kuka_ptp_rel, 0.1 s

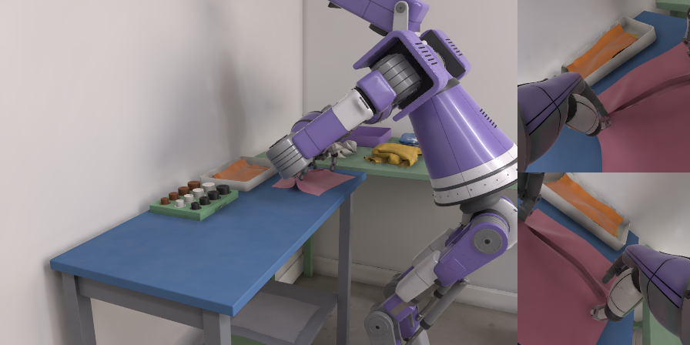R joints 76 62 -81 138 20 -76 78, 397 -159 29, 1 0 -100, 100 7 1, 27, tips 15 18 124, 15 76 126, 6 43 74, -10 40 66. L joints 77 27 -81 128 17 -105 89, 403 16 38, 0 0 -100, -100 -8 0, 0, tips 16 -45 122, 16 -60 124, 7 -45 62, -10 -44 55. Torso joints 410. Base. Camera -249 1374 484, 49 -83 -27, -86 -50 -2

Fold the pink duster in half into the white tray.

R: PTP_REL {A1 -0.23, A2 0.06, A3 -0.07, A4 -0.24, A5 -0.28, A6 0.33, A7 0.01}
R: GRIP(27.5)
